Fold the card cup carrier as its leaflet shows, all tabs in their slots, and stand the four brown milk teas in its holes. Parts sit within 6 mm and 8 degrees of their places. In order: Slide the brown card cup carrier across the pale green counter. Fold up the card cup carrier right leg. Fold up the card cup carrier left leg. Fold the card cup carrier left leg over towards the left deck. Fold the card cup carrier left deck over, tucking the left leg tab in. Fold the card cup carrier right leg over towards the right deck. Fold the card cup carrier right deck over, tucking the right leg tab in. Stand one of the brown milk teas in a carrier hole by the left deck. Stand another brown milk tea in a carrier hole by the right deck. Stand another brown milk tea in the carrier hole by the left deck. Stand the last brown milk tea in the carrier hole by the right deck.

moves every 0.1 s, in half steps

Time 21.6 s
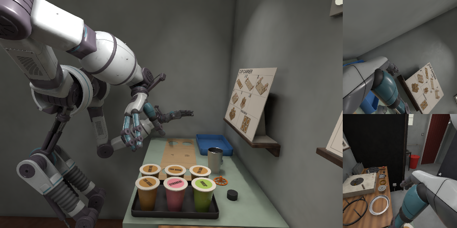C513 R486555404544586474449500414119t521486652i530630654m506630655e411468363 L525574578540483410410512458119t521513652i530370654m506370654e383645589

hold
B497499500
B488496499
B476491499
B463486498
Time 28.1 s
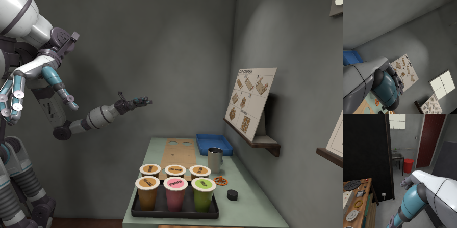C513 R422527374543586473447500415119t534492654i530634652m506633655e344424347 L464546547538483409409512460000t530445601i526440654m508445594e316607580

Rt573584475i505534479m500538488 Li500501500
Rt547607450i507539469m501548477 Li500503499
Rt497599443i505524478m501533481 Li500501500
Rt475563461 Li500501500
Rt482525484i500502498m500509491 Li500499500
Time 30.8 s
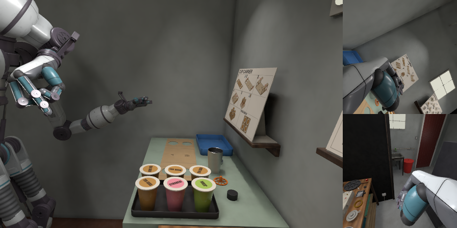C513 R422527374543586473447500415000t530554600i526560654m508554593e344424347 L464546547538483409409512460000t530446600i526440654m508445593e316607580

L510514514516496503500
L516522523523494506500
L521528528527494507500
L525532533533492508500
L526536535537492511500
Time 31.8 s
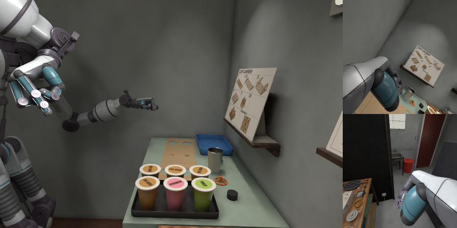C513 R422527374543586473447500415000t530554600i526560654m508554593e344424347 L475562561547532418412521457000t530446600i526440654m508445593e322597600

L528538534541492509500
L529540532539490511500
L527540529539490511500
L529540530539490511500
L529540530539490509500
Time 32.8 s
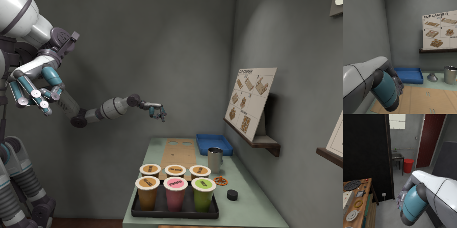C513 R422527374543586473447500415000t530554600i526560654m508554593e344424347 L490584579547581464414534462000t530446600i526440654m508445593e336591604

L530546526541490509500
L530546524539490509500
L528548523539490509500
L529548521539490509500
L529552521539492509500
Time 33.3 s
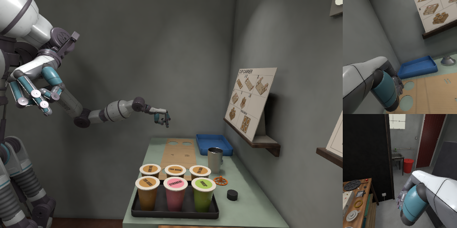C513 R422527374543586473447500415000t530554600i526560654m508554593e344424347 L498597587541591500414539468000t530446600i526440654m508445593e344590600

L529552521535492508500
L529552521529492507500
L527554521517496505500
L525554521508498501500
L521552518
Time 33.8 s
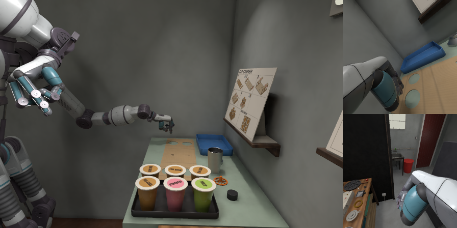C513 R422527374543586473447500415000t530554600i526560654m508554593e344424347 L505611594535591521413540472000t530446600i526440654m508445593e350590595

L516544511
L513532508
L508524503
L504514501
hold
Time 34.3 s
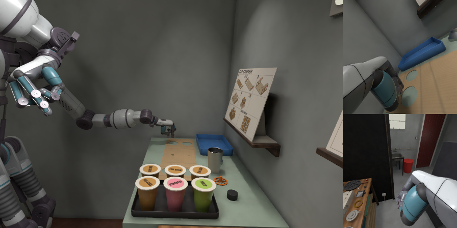C513 R422527374543586473447500415000t530554600i526560654m508554593e344424347 L508618596536591521413540472000t530446600i526440654m508445593e351591593

hold
hold
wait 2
R500504500502500500500
R500506500506502499500
R500510500509504497500
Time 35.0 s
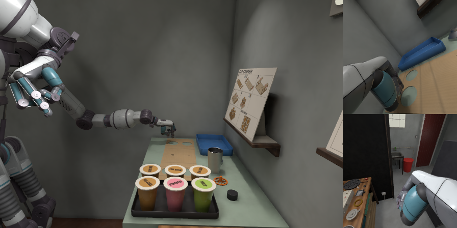C513 R422528374544586475447503415000t530554600i526560654m508554593e344425346 L508619596536591521413541472000t530446600i526440654m508445593e351591593

R498512500511504498500e490510488
R498518500513506498500e490510488
R500520500515506497500e485514483
R500524502519508495500e484522479
R501524504521508494500e478524474
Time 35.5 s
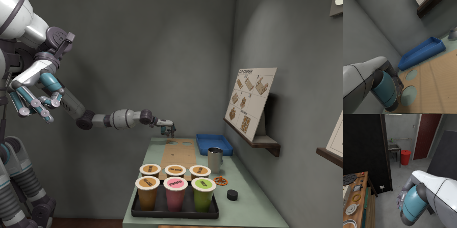C513 R422532374545588484442515420000t530554600i526560654m508554593e341428342 L508619596536591521413541472000t530446600i526440654m508445593e351591593

R501526504525510494500e478526474
R501532506528512493500e479532472
R504532511530512493500e475536469
R505534515532514492500e475542467
R509534516534514490500e472546464
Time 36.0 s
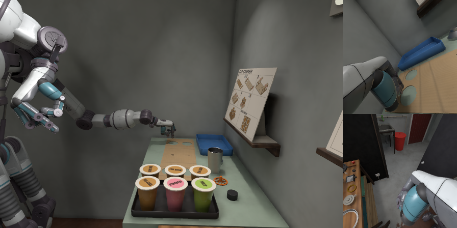C513 R423540378550586500436537433000t530554600i526560654m508554593e336436335 L508619596536591521413540472000t530446600i526440654m508445593e351591593

R511532518539516489500e466548463
R512534523541518489500e470554464
R513534527543518489500e472558466
R519530532543520487500e470566464
R524526535545520488500e470570464
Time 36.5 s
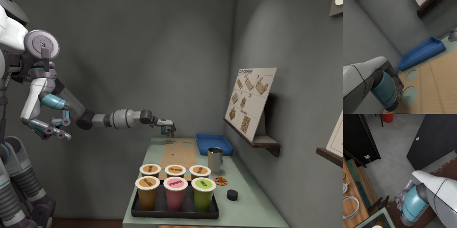C513 R427547384560578518433561458000t530554600i526560654m508554593e329449327 L508618595536591521413541472000t530446600i526440654m508445593e351591593

R526526537549522489500e470576464
R532520538551524487500e473578469
R535516541552524485500e475584471
R539514542553526485500e476590473
R543508542555526486500e476598475
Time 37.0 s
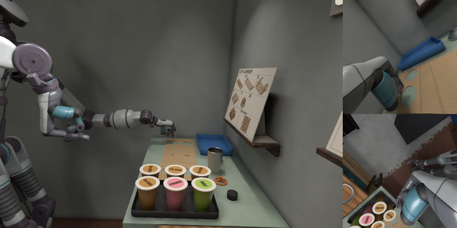C513 R437552395575556535438578507000t530554600i526560654m508554593e323468320 L508619595536591521413540472000t530446600i526440654m508445593e351591593

R549502543557528486500e483600481
R551498544557530486500
R556494541559530488500
R558492541559530488500
R562490538561530489500e502602500
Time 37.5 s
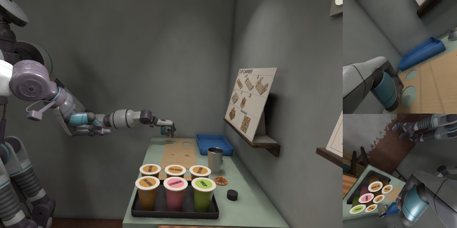C513 R451550405589530535454567558000t530554600i526560654m508554593e320494316 L508619595536591521413540472000t530446600i526440654m508445593e351591593

R565486534561532491500e507598505
R566486530562532493500e510600510
R566486528562532493500e514600515
R566490526562532495500e520606522
R567492524562534497500e524604527
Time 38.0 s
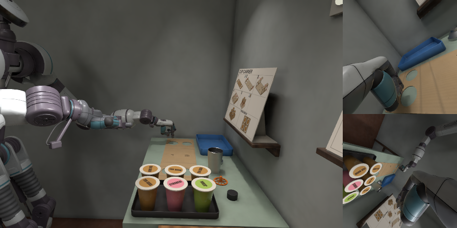C513 R467545411598511519479527594000t530554600i526560654m508554593e323519319 L508619595536591521413541472000t530446600i526440654m508445593e351591593

R567494524561532501500e529602532
R565498524560532503500
R565504524560530505500
R562508528558530504500 L500500500
R561514531557528508500
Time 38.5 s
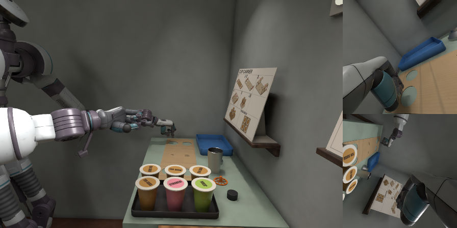C513 R484546416599510498505476597000t530554600i526560654m508554593e332543329 L508618595536591521413541472000t530446600i526440654m508445593e351591593

R558518537555528510500
R555524543555526512500
R552530550552526514500
R549532556550524515500
R545532563548522517500e557566577
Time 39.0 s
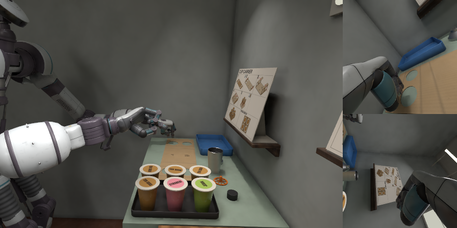C513 R497554426595526485528438573000t530554600i526560654m508554593e345563345 L508618595536591521413541472000t530446600i526440654m508445593e351591593

R540536570545520520500e557558577
R537536578543520522500e559550580
R529538587541518522500e558546582
R524536592539516521500e558538584
R519536597535514523500e556534583
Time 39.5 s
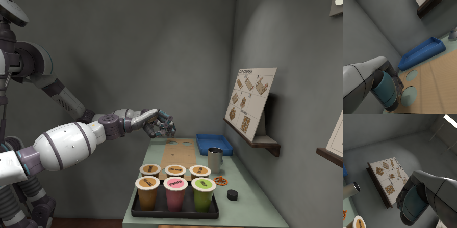C513 R505563444587546484548425545000t530554600i526560654m508554593e360575364 L508619595536591521413541472000t530446600i526440654m508445593e351591593

R515532598532514524500e558528586
R511534594528516525500e554522583
R510534581526520525500e550518582
R509532565522524524500e545514579
R503534549518526522500e539514576
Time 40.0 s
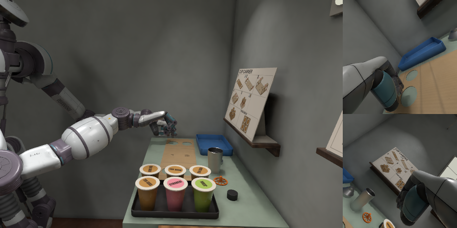C513 R508573467572568485569430514000t530554600i526560654m508554593e373580385 L508619596536591521413541472000t530446600i526440654m508445593e351591593

R501532539516528521500e535510574
R498530536514530521500e532508571
R494524535513530519500e532504571
R488524534511528518500e527504566
R486520534509526516500e525502562
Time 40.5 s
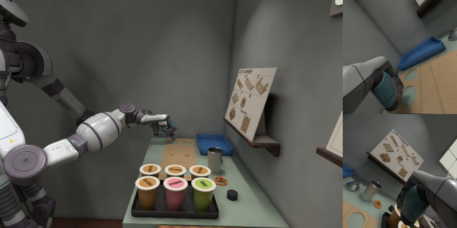C513 R506581475556581480580441488000t530554600i526560654m508554593e381582402 L508619596536591521413540472000t530446600i526440654m508445593e351591593

R484514534507524516500e524498559
R482514531506522513500e520498557
R481512529506520513500e519498552
R481510529504520511500e517496550
R481508529504518511500e516496546
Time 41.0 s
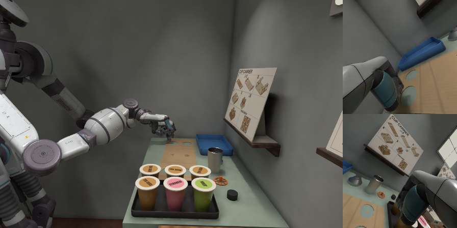C513 R500585483543587475582451470000t530554600i526560654m508554593e386582415 L508619595536591521413541472000t530446600i526440654m508445593e351591593

R481506525504516511500e513494541
R482504523503514509500e512496537
R482502519501512506500e510494532
R484502520501510506500e509496528
R487500514501508506500e508496524
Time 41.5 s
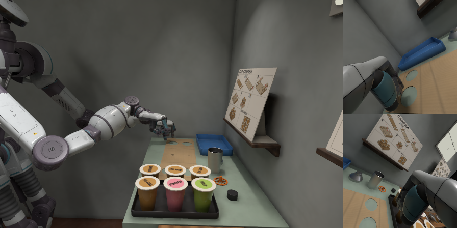C513 R496586488535590474581457460000t530554600i526560654m508554593e388581424 L508618595536591521413541472000t530446600i526440654m508445593e351591593

R490500512501508504500e507496519
R492502509501506504500
R495500505
hold
hold
hold
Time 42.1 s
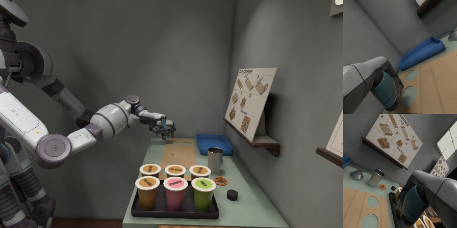C513 R494586490532591473581459457000t530554600i526560654m508554593e389581427 L508619595536591521413541472000t530446600i526440654m508445593e351591593

R506542499
R512586500
R512616500e473526501
R514608501500500498500e479520502
R514608499e481518505
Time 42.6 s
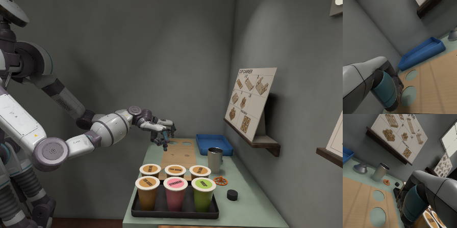C513 R497604489531591473581459457000t530554600i526560654m508554593e385585428 L508618595536591521413541472000t530446600i526440654m508445593e351591593

R512604500e480518511
R508568499e486512508
R504526501e495504503
hold
hold
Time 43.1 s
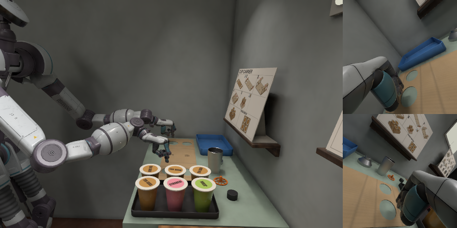C513 R499618489532591473580459457000t530554600i526560654m508554593e383587429 L508618596536591521413541472000t530446600i526440654m508445593e351591593

hold
R500536500 L492528511
R500568502 L482556519
R493576503 L481566517
R493546503 L486544508e484508501
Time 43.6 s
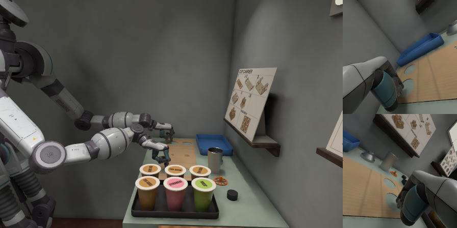C513 R498629489531591473581459457000t530554600i526560654m508554593e380589431 L505627598535591521413540472000t530446600i526440654m508445593e348593593

R494526501 L494524501
R492524499 L492522499
R496516499e500500498 L496516499
R498516500i500499500 L498514502i500501500
R500516498
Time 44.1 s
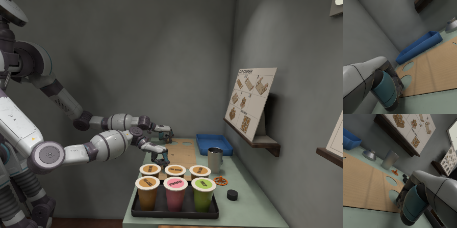C513 R497632490533591473580458457000t530554600i525562654m508554593e379589431 L504630598536591521413541472000t530446600i526439654m508445593e347593592

Ri500497499
Ri501496499 Li500503499
Ri501495498
Ri501494498 Li500505498
R501510496 L499508504
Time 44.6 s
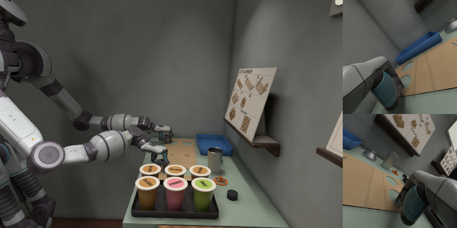C513 R497632490533591474580458457000t530554600i526562654m508554593e379590431 L504630598537591521413542472000t530445600i525437655m508445593e346593592

R492502497 L493502503i501506498
R480500498 L481500505i501507498
R465500500i501495498 L463500503
R453500500 L449500503i501507498
R447502499 L441500501i501506498
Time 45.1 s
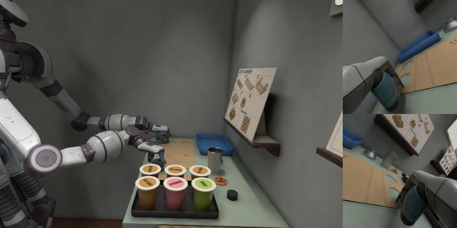C513 R491632490532591474580459457000t530554600i526559653m508554593e376592428 L497630598536591521413541472000t530446600i526440654m508445593e340595595

R443502500e475516479 L436502503
R441502499 L433502502
R439502501i500499500 L429504501e433504524
R437502501 L426502503
R435504500 L426502503i500503499
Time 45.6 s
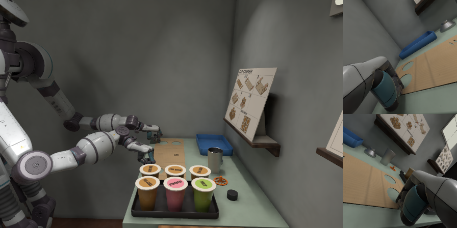C513 R477631490533591474580459457000t530553600i526558653m508554593e368597423 L481630599536591521413541472000t530446600i526442653m508445593e324597600

R437504499 L428504503i500502499
R443504500e474514485 L435502502i500501500
R449504499i500499500e478510486 L443502502
R457504500e481508491 L451504499
R463502501i500499499e483508495 L459502501i500499500
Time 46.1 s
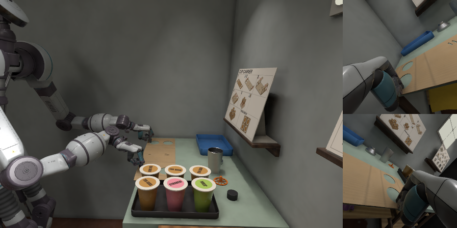C513 R463631490533591474580459457000t530554600i526559653m508554593e361600419 L465630599536591521413541472000t530446600i526442653m508445593e309597603

R471504501 L467504502i499500500
R482504499 L479502502i500499500
R492502499i499503501 L490504500i500502499
R498500500i500501501 L496502499i500501500
hold
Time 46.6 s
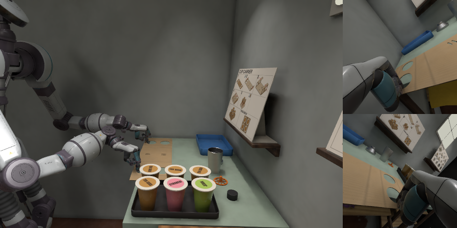C513 R459632490532591473580459457000t530554600i526560653m508554593e359601418 L460630600536591521413541472000t530446600i526441653m508445593e304597604

Ri500499500
hold
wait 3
L500504500
hold
hold
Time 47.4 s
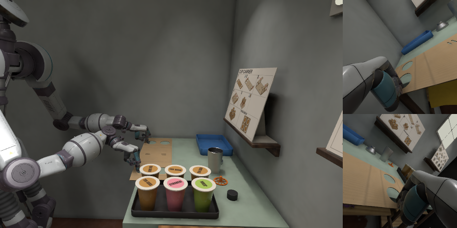C513 R459632490532591473580459457000t530554600i526560654m508554593e359601418 L460630599536591521413541472000t530446600i526440654m508445593e304597604

hold
R505488495500494500500 L522500492500494500500
R509476481502488500500 L539498485500488500500
R499468447506488501500 L536496482500490500500
R485474416512492500500e472488399
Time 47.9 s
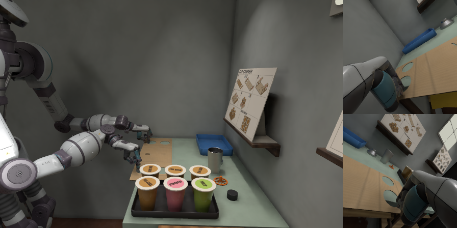C513 R459627487533591476583460461000t530554600i526560654m508554593e359600412 L464630598534591523415540467000t530447600i527447651m508445593e309600599

R478488396514496501500e458486387 L512500492i499494502
R483500395512498500500e456484394 Li499493502
R490518411e460486418 Li499494502
R496526430e470488440 L502504498
R499526459e481492468 L503502494
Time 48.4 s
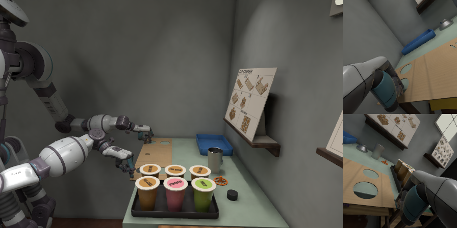C513 R456627465534593484584463460000t530554600i526560654m508554593e349596388 L466630597534591523415540467000t530446600i526441653m508445593e311600598

R497528481e488498488 L504506489i500499500
R498530498e494504501 L505512483i500501500
R501530504 L503516484
R502522513 L501520484e500506490
R501510518 L499526482e500506490
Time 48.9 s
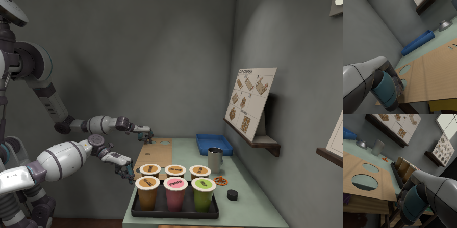C513 R455634462534593484584462460000t530554600i526560654m508554593e347597388 L466630594535591523415541467000t530446600i525438654m508445593e311601595

R502500523502500500500 L501530484e500506488
R504498523504500501500 L501534484i501505499e501508486
R505490517506500501500 L503536486i501506498e502506488
R506484513506500501500 L504536487e503504492
R506478513506500499500i501496499 L504536487i501509498
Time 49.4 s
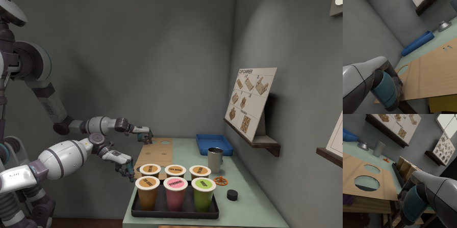C513 R455633466534593486584464459000t530554600i525563655m508554593e347598390 L466631592537590524416543467000t530445600i525433656m508445593e311602594

R505478517i501494498 L503536484i502512497
R506484525506500501500 L504538480i502511497
R506490532506498501500i501493498 L506538477i503517495
R507494538i501493498 L507538473i503518494
R506494544i502488497 L505538470i503520494
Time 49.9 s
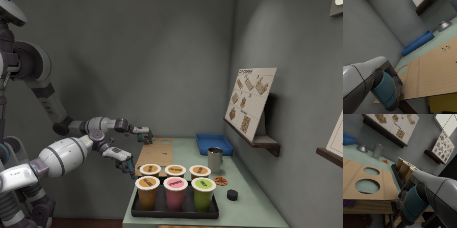C513 R455630468534594489583465456000t530554600i524573657m508554593e348598392 L466631592537590525417544466000t530445600i524429656m508445593e311603592

Ri503484496 L505538470i504523493
R505498538i503479495 L505538470i504525492
R504502533502494500500i504475493 L505538470
Ri505473492 Li505527491
Ri505472492 Li505529490
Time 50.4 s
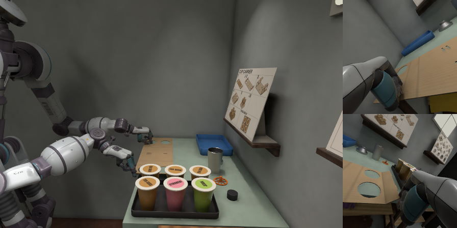C513 R455628470535593489582464455000t530554600i523574657m508554593e348599394 L466631592537589526417544466000t530445600i524429657m508445593e311603591

Ri505472491 Li505530489
Ri504476491 Li502528489
Ri503480492 Li504529488
Ri501488494 Li506530488
R507490495494498501500 L498532500i506530487
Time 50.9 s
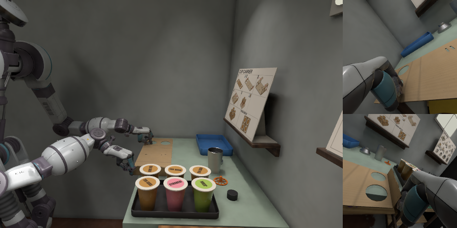C513 R455629473534594491583465457000t530552601i527554652m508554593e348599395 L467631590537589525417544466000t530445600i525434655m508445593e311604591

R511480484486500499500i502490495e522488492 L498520520
R512486468486500499500t500503499i501489495e516484479 L501508541i506531486
R507504452t500503499i501492497e498486465 L499500553i506528486
R502522458496500501500t500502500i501493497e486490467 L499502540
R499528473i500502500e487496481 L502506513i504519488
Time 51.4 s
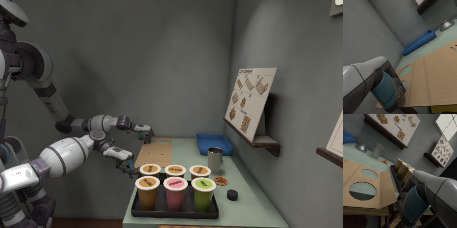C513 R456629464534593484583463459000t530551601i527553651m508554593e349597389 L467630597535591523415541467000t530448601i528454648m508445593e312600598

R499532494i499506501e490500498 L506512491i504515490
R498536500i499506501e491504503 L503518484i503512493
R500528510i499506502 L499524484i502509495
R498518520i500503501 L497530481i502507496
R501508527502500500500t500502499i500503501 L499536482t500498500i501505497
